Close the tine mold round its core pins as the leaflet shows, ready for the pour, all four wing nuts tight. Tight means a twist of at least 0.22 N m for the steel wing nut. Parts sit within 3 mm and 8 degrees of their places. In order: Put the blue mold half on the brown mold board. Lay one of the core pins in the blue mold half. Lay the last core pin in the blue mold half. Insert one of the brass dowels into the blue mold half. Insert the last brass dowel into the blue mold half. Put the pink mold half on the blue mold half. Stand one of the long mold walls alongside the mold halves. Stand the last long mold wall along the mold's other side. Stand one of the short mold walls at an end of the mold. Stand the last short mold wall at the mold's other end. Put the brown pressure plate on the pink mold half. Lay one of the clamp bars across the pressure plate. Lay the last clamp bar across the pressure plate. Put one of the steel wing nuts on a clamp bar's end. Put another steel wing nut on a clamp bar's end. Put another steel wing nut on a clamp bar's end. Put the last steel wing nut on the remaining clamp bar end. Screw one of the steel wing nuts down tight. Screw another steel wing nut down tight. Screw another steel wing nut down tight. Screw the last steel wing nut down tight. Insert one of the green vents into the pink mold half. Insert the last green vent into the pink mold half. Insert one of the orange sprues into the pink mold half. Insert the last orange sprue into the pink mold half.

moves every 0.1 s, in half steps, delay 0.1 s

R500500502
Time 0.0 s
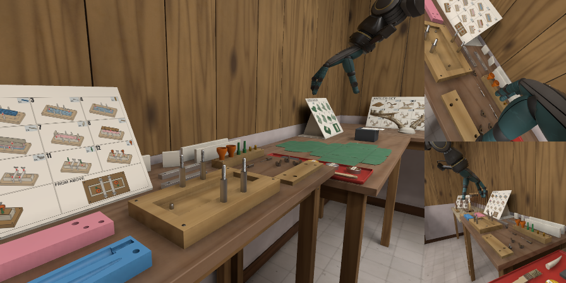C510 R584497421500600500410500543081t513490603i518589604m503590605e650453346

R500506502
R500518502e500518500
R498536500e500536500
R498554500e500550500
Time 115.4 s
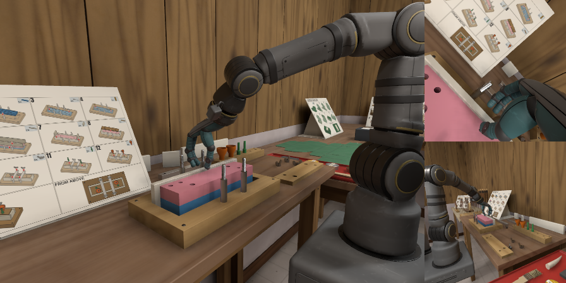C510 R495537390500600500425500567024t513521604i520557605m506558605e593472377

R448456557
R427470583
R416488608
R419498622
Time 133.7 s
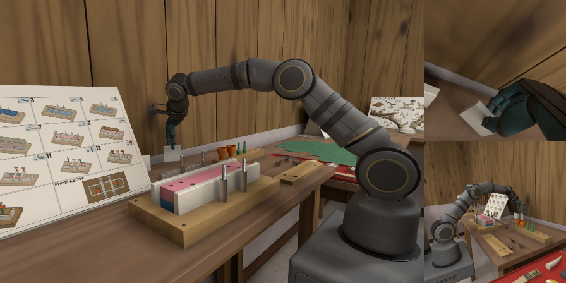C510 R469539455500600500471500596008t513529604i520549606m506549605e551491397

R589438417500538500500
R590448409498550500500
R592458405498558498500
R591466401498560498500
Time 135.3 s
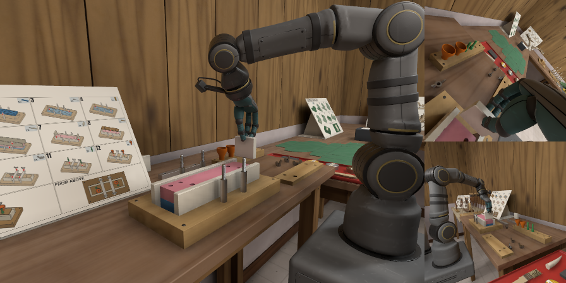C510 R523526408499600500567501574008t513529604i520549606m506549605e585472375

R500500502
hold
R500500502
R500504504
R500512504502502502500
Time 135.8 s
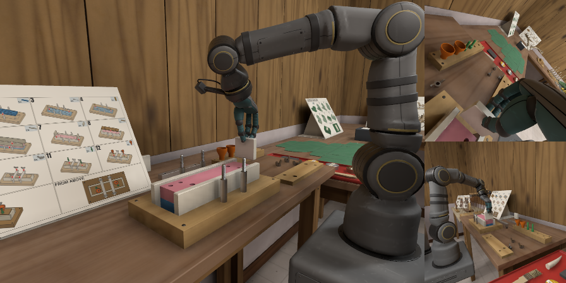C510 R524526408500600500568500574008t513529604i520549606m506549605e585472375

R502520504
R500528502
R500532500
R498536500
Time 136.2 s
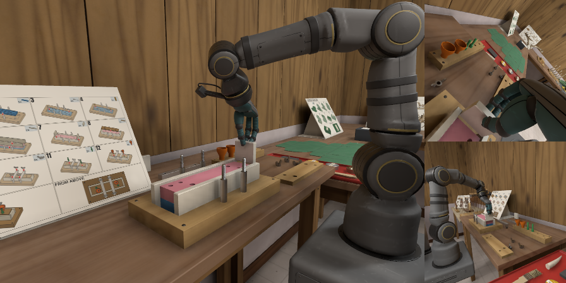C510 R524529408499600501568500573008t513529604i520549606m506549605e585472375

R498536500
R498532500
R500526500
R500522500
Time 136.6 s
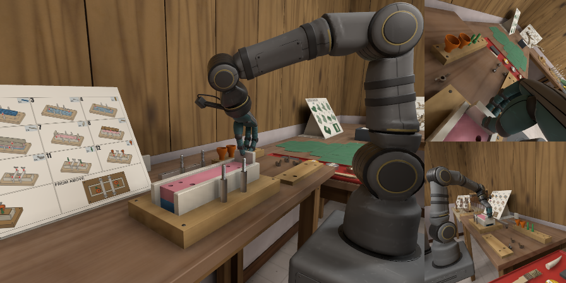C510 R523535408499600501568500573008t513529604i520549606m506549605e583472375

R500520502
R500516502
hold
hold
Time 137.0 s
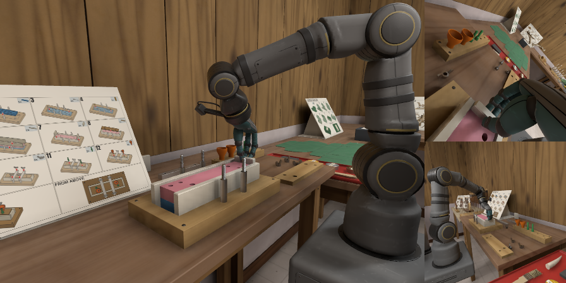C510 R523539408499600501568500573008t513529604i520549606m506549605e583472376

hold
Rt502507498i499496499m500496499
Rt501502499i500499499m500499499
Rt500499500i500501500m500501500
Rt500499500i500501500m500501500
Rt500498500i500502500m500502500
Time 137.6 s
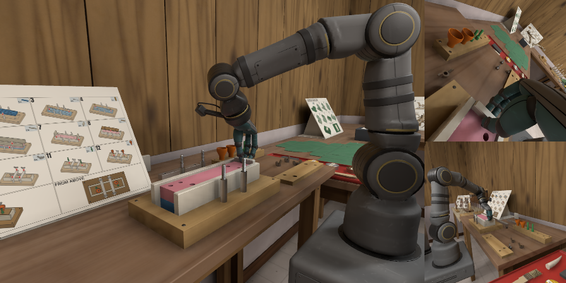C510 R523540408499600501568500573010t513527604i520550605m506550605e583472376

Rt500498500i500503500m500503500
Rt500495500i500507500m500506500
Rt500495500i500507500m500506500
hold
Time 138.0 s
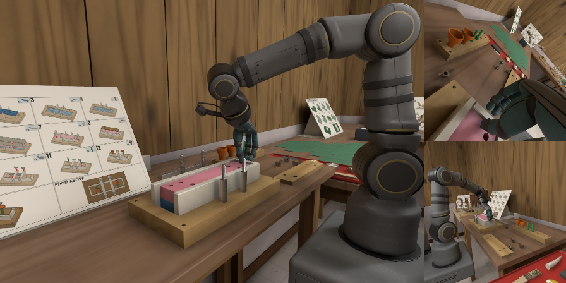C510 R523540408499600501568500573016t513525604i520554606m506553605e583472376

hold
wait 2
R500496502500498500500
R502478502498492500500
R498456504498482502500
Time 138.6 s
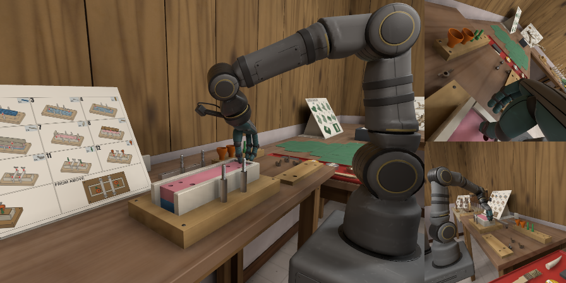C510 R523539408499600501568500573024t513521604i520558606m506558605e583472376

R483428510496468504500
R462414520495454508500
R426422535495442510500
R392442549495434512500
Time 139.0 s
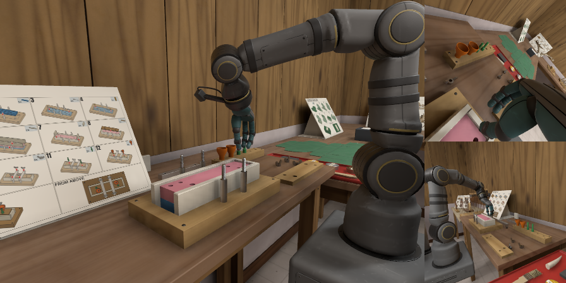C510 R520529409497600499555503583024t513521604i520558606m506558605e586472375

R369472559497430512500
R359494564497428514500
R355512563498426516500
R355522563498426518500
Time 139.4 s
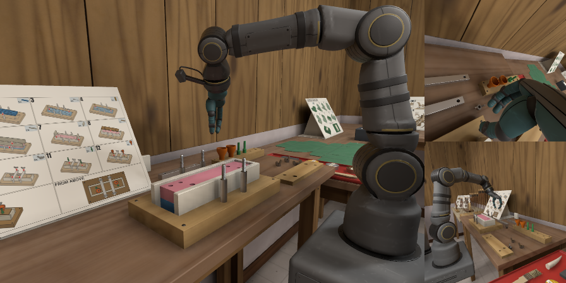C510 R500522417493600493517508598024t513521604i520558606m506558605e578473378

R355528563500426520500
R357528566502426520500
R357526566502428522500
R358526568504430522500
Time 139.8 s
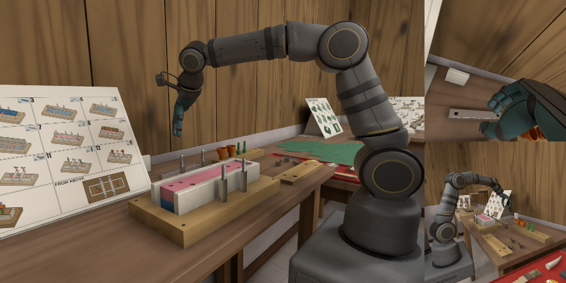C510 R474526428488598488472508596024t513521604i520558606m506558605e565478385

R371534563502440522500
R390546557502454518500
R428556539501472512500
R459558524
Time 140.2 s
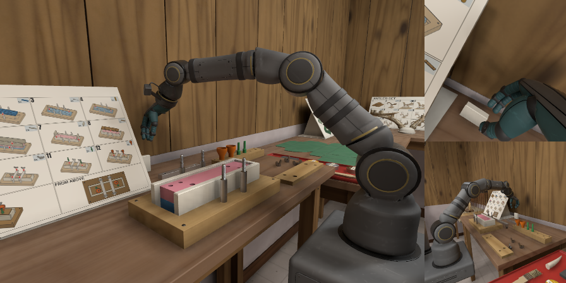C510 R451531438483597483438502579024t513521604i520558606m506558605e550491397

R485542509
R496522504
hold
hold
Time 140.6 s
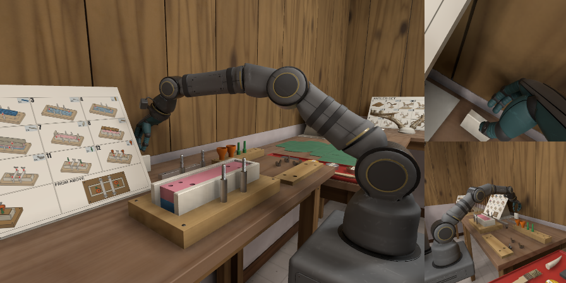C510 R446539441481597483434500575024t513521604i520558606m506558605e547496400

hold
R502514500
R502528502
R500538502
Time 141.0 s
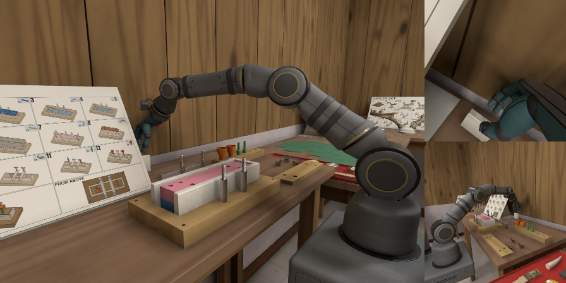C510 R446540441481597483434500575024t513521604i520558606m506558605e547496400

R500536502
R500526500
hold
hold
